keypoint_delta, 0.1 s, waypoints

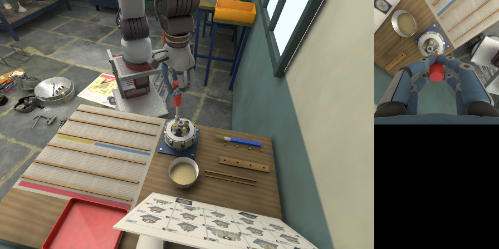R -11 367 445, 1 100 0, -69 1 72, 0, tips 19 -9 146, 18 7 146, -18 7 146, -18 -8 146. Camera 626, 4 77 64, 100 -5 0

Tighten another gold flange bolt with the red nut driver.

R500500500498501498503501502t499504499i500495498m500495498r500505498
